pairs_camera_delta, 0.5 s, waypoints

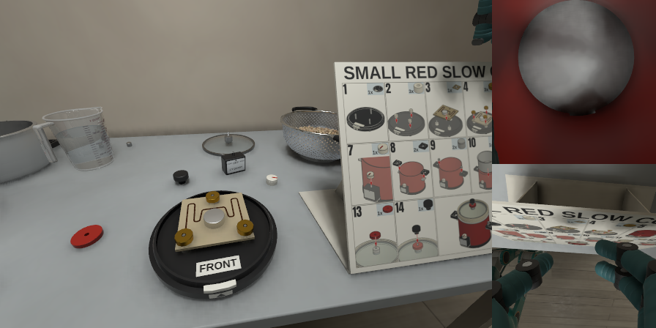R 323 -169 241, 0 88 48, 96 -13 23, 40, tips 0 -29 145, 12 28 146, -12 28 146. L -591 33 268, -1 88 48, 100 3 -5, 126, tips 0 90 133, 12 -86 142, -12 -86 142. Base. Head -8 29. Camera 269, 0 -88 -48

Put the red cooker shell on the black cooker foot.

R: position x=+0 y=+0 z=+0 grip=+1 thumb thumb_x=+0 thumb_y=+0 thumb_z=+0 index index_x=+0 index_y=+0 index_z=+0 middle middle_x=+0 middle_y=+0 middle_z=+0 | L: position x=+39 y=-38 z=-21 rotation rx=+0.1 ry=+0.5 rz=-0.8 thumb thumb_x=+0 thumb_y=+36 thumb_z=-39 index index_x=+0 index_y=-24 index_z=-26 middle middle_x=+0 middle_y=-26 middle_z=-29 | base forward=+0 left=+0 turn_left=+0.0
